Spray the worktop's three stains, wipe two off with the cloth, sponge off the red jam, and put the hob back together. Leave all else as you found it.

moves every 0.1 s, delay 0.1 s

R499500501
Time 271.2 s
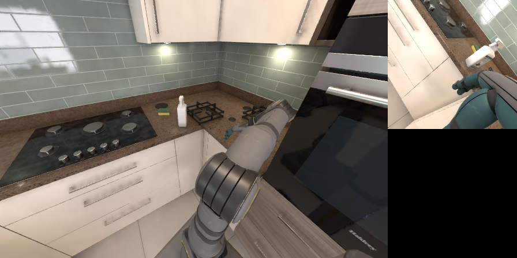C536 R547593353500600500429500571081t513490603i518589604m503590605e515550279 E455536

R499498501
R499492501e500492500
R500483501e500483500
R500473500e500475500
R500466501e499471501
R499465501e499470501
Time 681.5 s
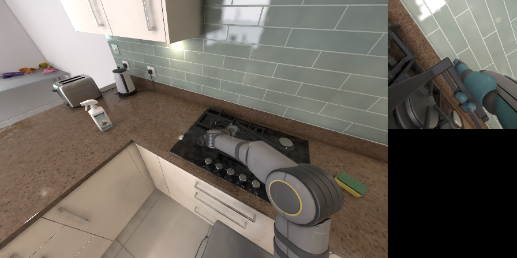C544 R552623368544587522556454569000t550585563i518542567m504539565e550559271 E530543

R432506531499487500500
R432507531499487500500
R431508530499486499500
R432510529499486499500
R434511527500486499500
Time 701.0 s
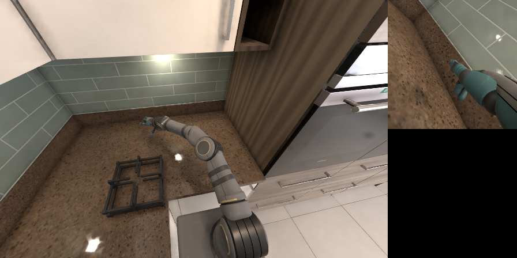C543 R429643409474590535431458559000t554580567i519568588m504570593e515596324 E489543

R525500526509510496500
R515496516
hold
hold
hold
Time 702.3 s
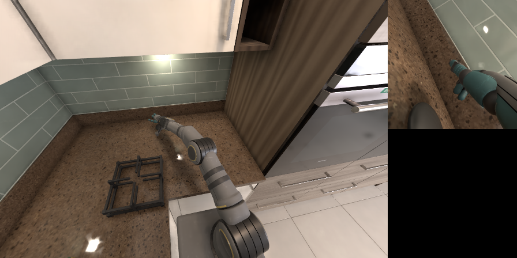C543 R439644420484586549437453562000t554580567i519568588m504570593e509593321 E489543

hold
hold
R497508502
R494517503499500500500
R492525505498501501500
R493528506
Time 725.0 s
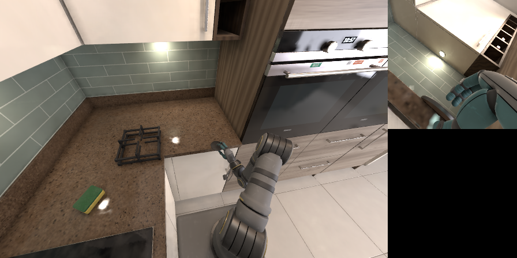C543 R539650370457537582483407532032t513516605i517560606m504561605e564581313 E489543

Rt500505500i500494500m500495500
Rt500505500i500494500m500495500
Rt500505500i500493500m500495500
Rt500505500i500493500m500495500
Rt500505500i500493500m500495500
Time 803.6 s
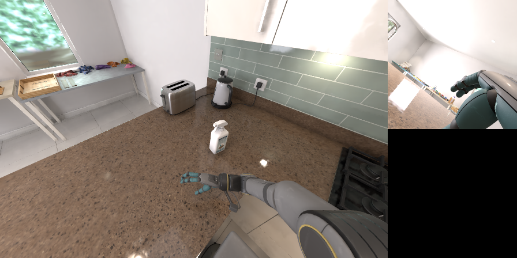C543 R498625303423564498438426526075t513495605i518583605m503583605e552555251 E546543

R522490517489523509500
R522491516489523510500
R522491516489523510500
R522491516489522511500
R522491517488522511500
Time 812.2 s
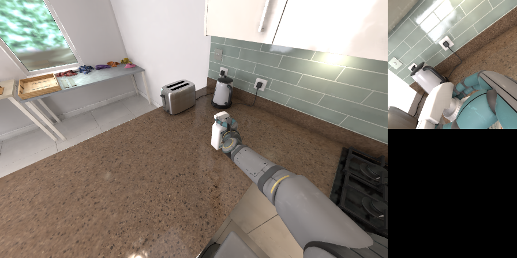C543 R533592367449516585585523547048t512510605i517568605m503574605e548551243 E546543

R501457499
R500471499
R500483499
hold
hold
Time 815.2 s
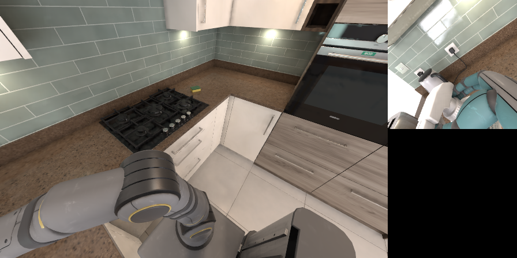C543 R358577239423515438441523578048t512510605i517568605m503574605e484550271 E448543

hold
B500498500
B501494500
B503487500
B505480500
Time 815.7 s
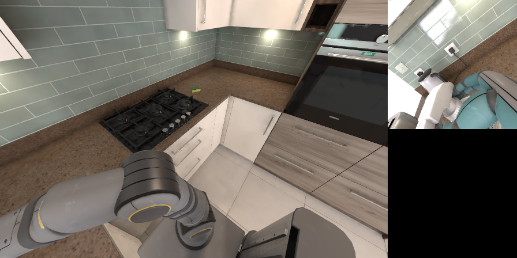C543 R359577239423515438441523578048t512510605i517568605m503574605e484550271 E448543

B506473500
B507467499
B508461499
B510456500
B511450500
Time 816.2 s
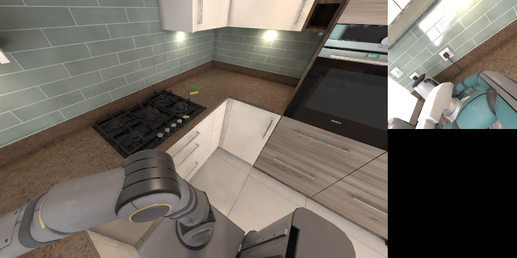C543 R359577239423515438441523578048t513510605i517568605m503574605e484550271 E448543

B512445500
B513441499
B514437499
B514433499
B515430500
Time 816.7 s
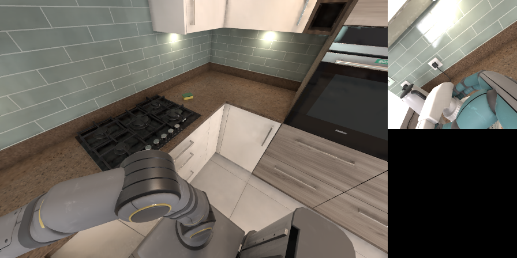C543 R359577239423515438441523578048t513510605i517568605m503574605e485550275 E448543

B516428500
B516427499
B516425499
B517425499
B517425500
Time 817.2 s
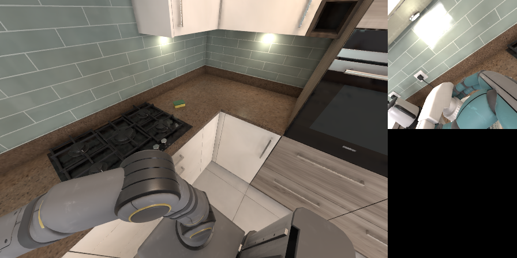C543 R358577239423515438441523578048t513510605i517568605m503574605e484550271 E448543

B516426499
B516426499
B515428499
B515431500
B514435500
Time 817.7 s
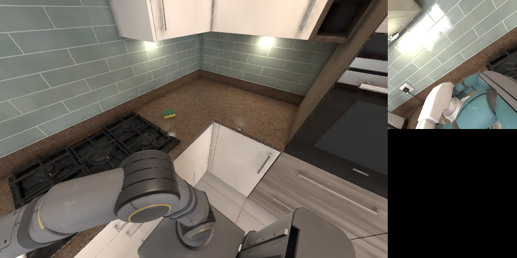C543 R358577239423515438441523578048t513510605i517568605m503574605e485550274 E448543

B514438500
B513442499
B512446499
B510452499
B509457500
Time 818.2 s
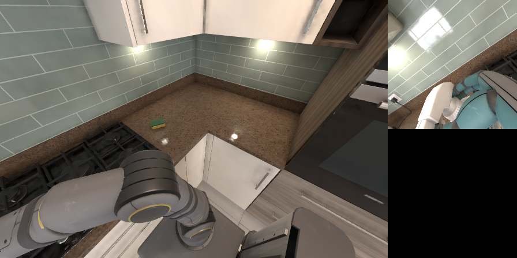C543 R358577239423515438441523578048t512510605i517568605m503574605e484550273 E448543

B508463500
B507469500
B506476500
B504482500
B502488500
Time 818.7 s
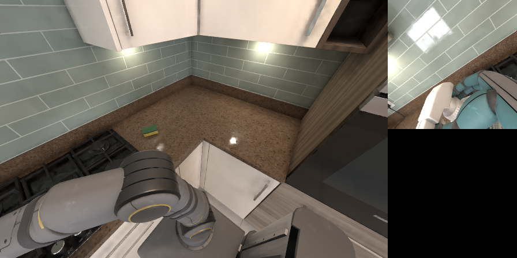C543 R358577239423515438441523578048t513510605i517568605m503574605e483550271 E448543

hold
hold
hold
hold
hold
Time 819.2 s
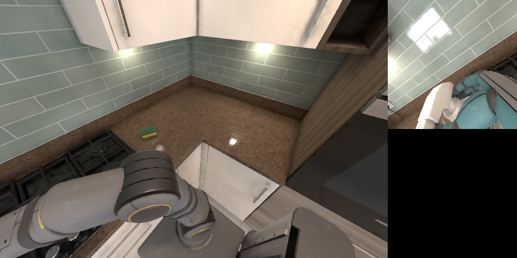C543 R358577239423515438441523578048t513510605i517568605m503574605e484550271 E448543

hold
R503500517502505502500
R505501534504511504500
R509503554506517507500
R511504565508520509500
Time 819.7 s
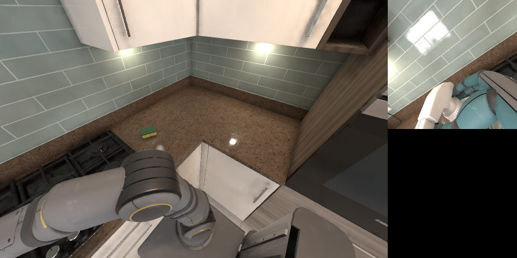C543 R359578242421515441444521580048t513510605i517568605m503574605e484549272 E448543

R515505571509521511500
R518505573510521511500
R521505573510521512500
R524505574510520512500
R527506573511519512500
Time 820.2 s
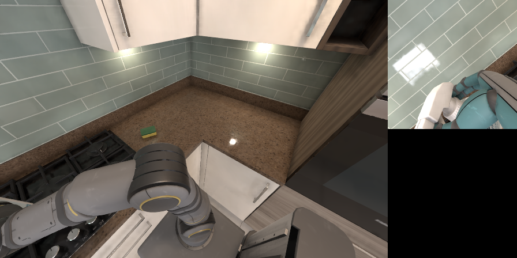C543 R364580272406508468468504595048t514510605i517568605m503574605e489548274 E448543

R530506572512517512500
R533507570512516512500
R535507569513514512500t499511499i502495500m499495500
R538507568513512512500
R541507567514511511500
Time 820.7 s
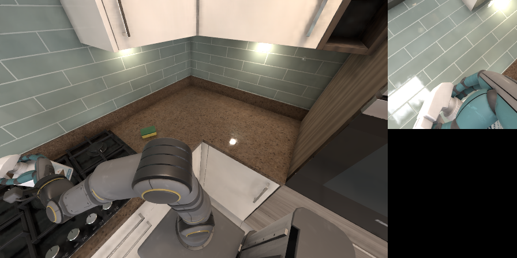C543 R374582297401497488488488599048t515510605i517568605m502573605e490548276 E448543

R543507565514509510500
R546507563514507509500t497511499m501495500
R548507562514504507500
R550508561514502505500
R552508559513500503500
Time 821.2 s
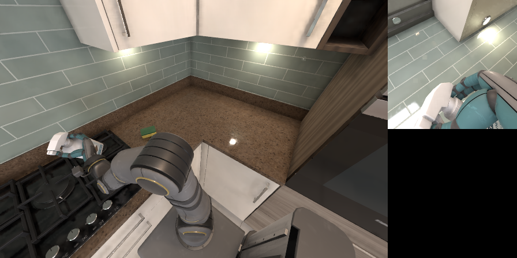C543 R390585322401485498502470595048t515510605i517567605m502573605e488548280 E448543

R554508558512498501500
R557507556510496499500
R559507554508495497500t496511498i502496500
R560507551505493494500
R562507550502492492500e499503518
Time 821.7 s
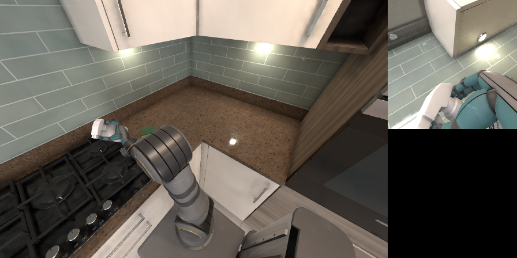C543 R410588344401484493501456590048t515510605i517567605m502573605e487549286 E448543

R563507547498491489500t495512499e501503517
R565507545495490487500
R567506542491490486500
R568506540487491485500
R567507535484492484500
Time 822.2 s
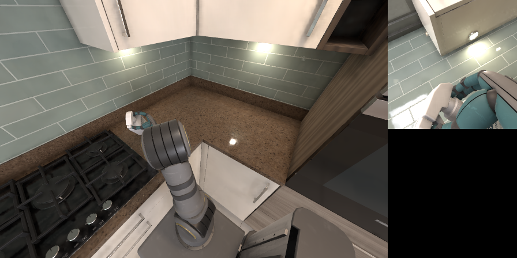C543 R437592363402499480482462591048t513510605i517567605m503573605e488551295 E448543

R565506531481493484500
R562506526479494485500
R559506523478496486500
R556505519477497487500e499511525
R553505516477498488500e500512525
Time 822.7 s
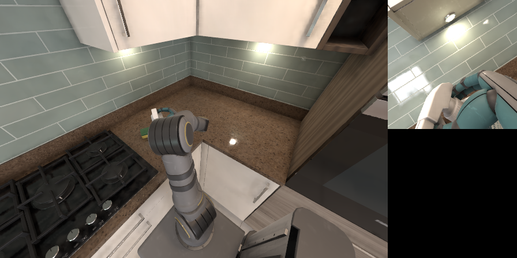C543 R459594373405511471469488594048t512510605i517567605m503574605e488553301 E448543

R549504513477499489500
R544504510478500491500
R531503507484500494500
R518501504t501511499m500493499
hold
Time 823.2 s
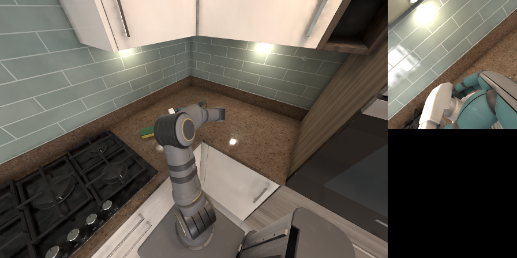C543 R477596378407515465468520593048t509510604i518567606m503574605e489557310 E448543

R502499500t503511499
hold
hold
hold
hold
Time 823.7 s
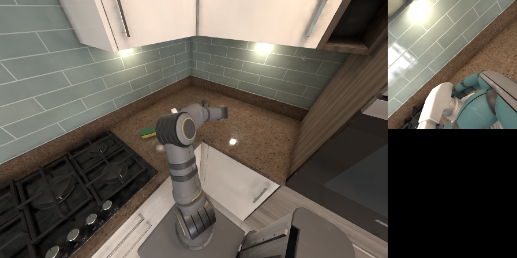C543 R479597379408514465469524592048t511510604i518567606m503574605e489558311 E448543

R499499499
hold
Rt503511499i500496500
hold
R499499500
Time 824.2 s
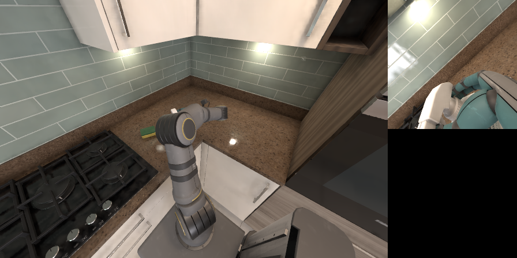C543 R479597378408514465469524592048t511510604i518567606m503574605e489558311 E448543

hold
hold
hold
hold
R500501500
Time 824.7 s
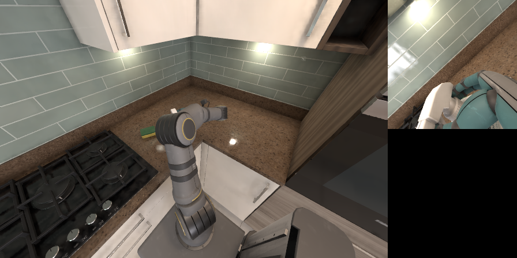C543 R479597378408514465469524592048t512511605i517568606m503574605e489558311 E448543

R501511500499501503500
R503522500497502506500e506506510
R503527501497503506500e507508513
R503525501497502505500e508506511
R501517500e506504508
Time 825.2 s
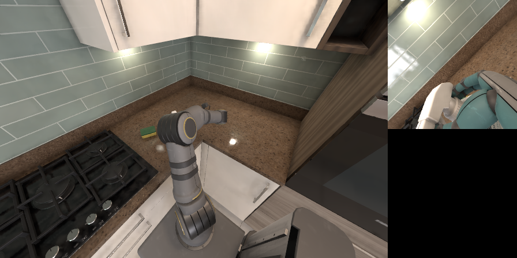C543 R479601378406510466469524592048t512511605i517568606m503574605e490559313 E448543

hold
R500503500
Rt503511499
hold
hold
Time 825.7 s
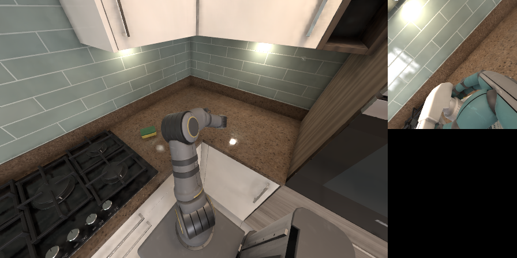C543 R480606379406507467469525592048t512511605i517568606m503574605e492560315 E448543

hold
hold
Rm499494500
R499501500t501505500i501498500m500497500
R499502500t500499500i500501500m501500500
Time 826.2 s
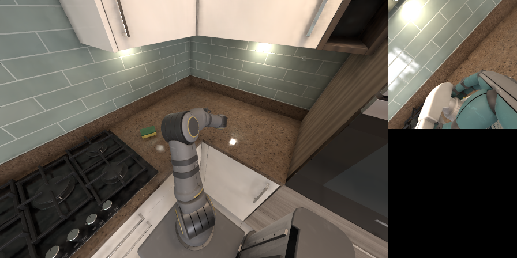C543 R480606379406507467469525592048t513511605i517568606m503574605e492560315 E448543

Rm500501500
Rt500499500i500502500m500502500
Rt500498500i500503500m500502500
Rt500497500i500505500m500503500
Rt500490500i500514500m500508500
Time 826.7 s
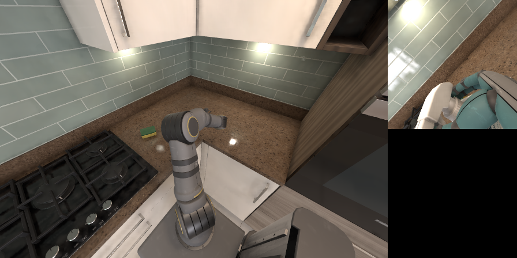C543 R480606379406507467469525592053t513508605i517569606m503577605e491560316 E448543

Rt500485499i500521498m500513500
Rt501481497
R502499501t502484496i501507499
R510498503t503488496e508501503
R521496507t504492497e515503506
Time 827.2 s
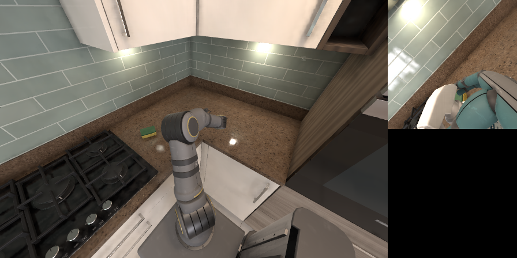C543 R480607379406507467469525592081t510489603i517590604m503589605e492560316 E448543

R532493511t505495498e524504509
R539490513t506498499e530505510
R542488515t507501500e532507510
R540487514t505502501e530507509
R529490510t503504502e522506506
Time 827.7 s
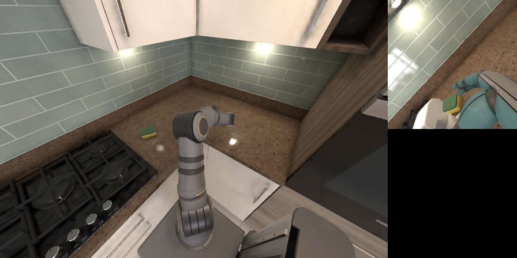C543 R491604382406507466469524592081t514483600i518589604m503590605e500562319 E448543

R517494506t501505502
Rt501504502
Rt499502501
Rt496501501
hold
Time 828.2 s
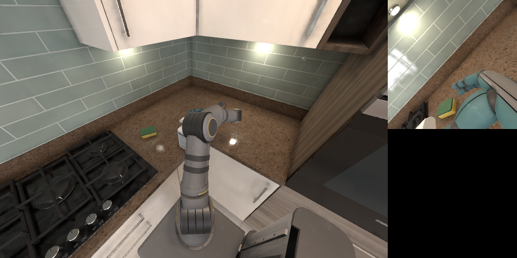C543 R498602385406507467469525592081t517489603i518589604m503590605e505564321 E448543

hold
R503494511502501500500t499503501i500494501m500497500
R505487521504503499500t500508501i500488501m500491500
R503480527510507499500t500513501i500486501m500488500
R498477526514510498500t500512500i500495500m500488500
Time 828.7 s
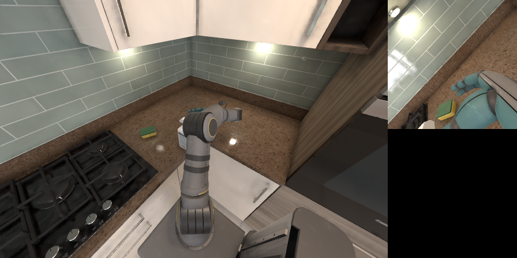C543 R499600389406508468471523593075t513495604i518580605m503584605e506565322 E448543

R496481519513510498500t500504500i500495500m500495500
Rt500504500m500495500
Rt500510500i500494500
Rt500502500i500499500m500498500
Rt500509500i500494500m500496500
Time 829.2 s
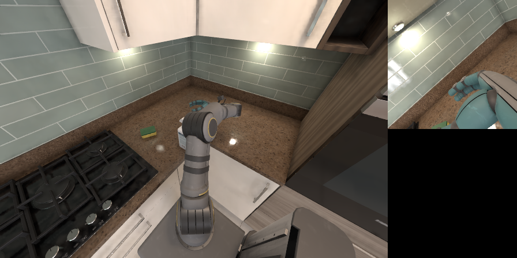C543 R499594395403513478480511597055t513505605i518572605m503574605e505563320 E448543

Rt500497500i500502500m500499500
R499499501501501500500
R497499507506505499500t500496500m500501500
R495498514512510498500m500501500
R494497519517514497500
R494496521519516497500
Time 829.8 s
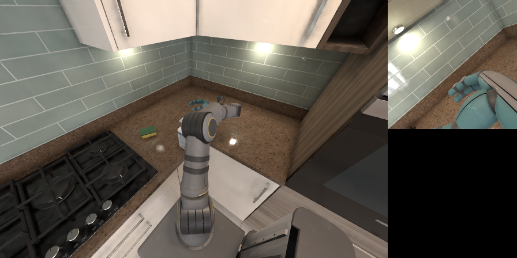C543 R498594396403515483484507598054t513506605i518573605m503573605e505562319 E448543

R496497522519518496500
R497497521519519496500
R499497520518521495500
R501497519517521495500
R503497517515522495500
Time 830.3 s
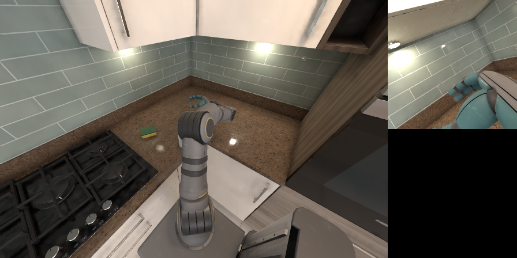C543 R497593405403520510506482598055t513506605i518573605m503573605e502560316 E448543

R505497516514523495500
R507497514513524495500
R509497512511525495500
R512497509509525494500
R513496507506526494500
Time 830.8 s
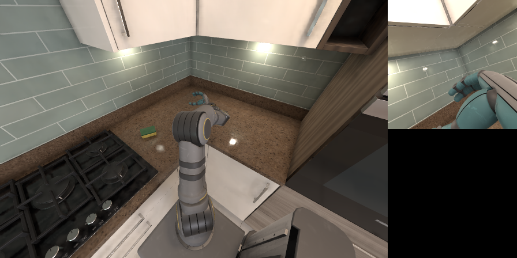C543 R499592413412521543533462587055t513506605i518573605m503573605e499556311 E448543

R515496504504526494500
R515495500501526494500
R516495496498526494500
R515495492494526494500
R514494487490524494500
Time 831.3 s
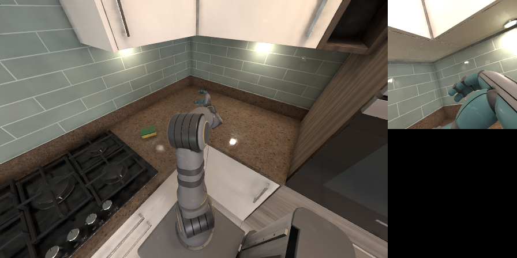C543 R505590415433524570556454569055t513506605i518573605m503573605e498552303 E448543

R511494482486522494500
R507494476482519494500
R503495473479516494500
R498496473479510495500
R494497475480506496500
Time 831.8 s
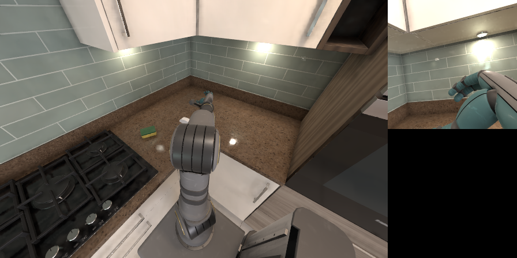C543 R511588409459542581572459557055t513506605i518573605m503573605e503547286 E448543

R492497477482503497500
R492497479484502498500
R492496482487500498500
R492496485489499498500
R492497486491498498500e491501486
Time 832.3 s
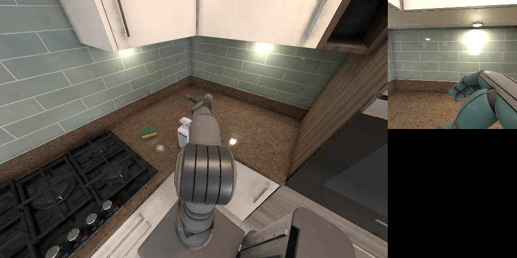C543 R510588399467561572574470560055t513506605i518573605m503573605e505547274 E448543

R491497487491498498500e496501487
R491498486491498498500e502501488
R489498482488497498500e511502485
R485498473483496498500
R481497464478493497500
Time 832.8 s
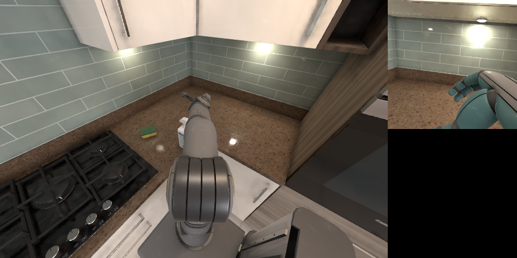C543 R507586393467570564572475564055t513506605i518573605m503573605e504547269 E448543

R476497457475490497500
R475497454475488497500e533509483
R475497455477487497500e535509488
R480497463481489497500e532508493
R488498476
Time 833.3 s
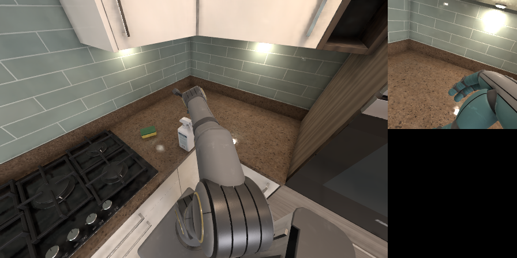C543 R499585377465586538564493576055t513506605i518573605m503573605e514550261 E448543

R494499488493496499500
hold
hold
hold
hold
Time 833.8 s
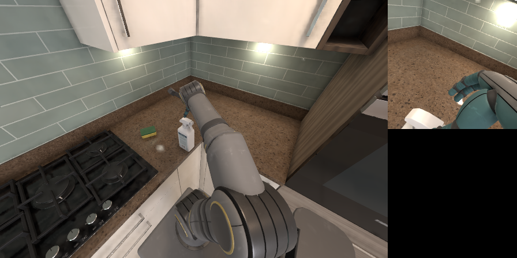C543 R496585370464590526559500581055t513506605i518573605m503573605e520551260 E448543

hold
hold
R500501502
R500501503
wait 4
R496510502500502500500
